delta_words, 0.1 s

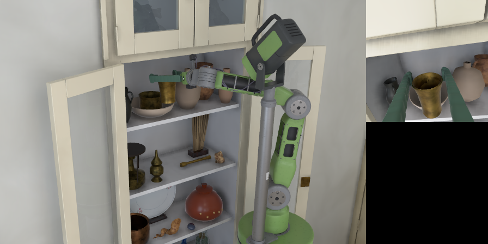R -84 496 1943, -58 19 79, 81 0 59, 107. Camera 1057, 0 35 94, 100 -1 0

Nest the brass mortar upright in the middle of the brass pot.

R left 16 up 14 away 7 tipaway 0 close 8
